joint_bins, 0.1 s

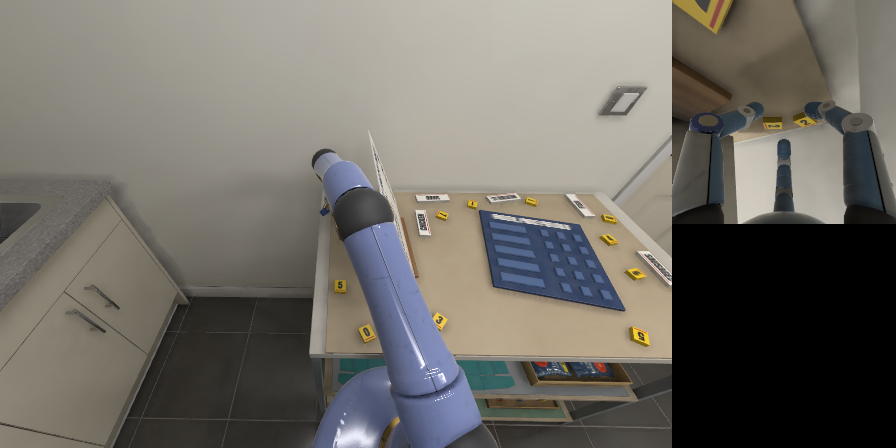R joints -24 56 -13 59 -14 48 -2, 740 124 60, 40 -25 -88, 83 51 24, 54, tips 0 -35 147, 30 17 147, -30 18 147. Torso joints 505. Base. Camera 21 152 681, 70 1 -71, 1 -100 0

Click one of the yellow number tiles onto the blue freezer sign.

127 123 127 129 134 139 140 97 128 128 128 128 128 128 128 128 128 128 128 128 128
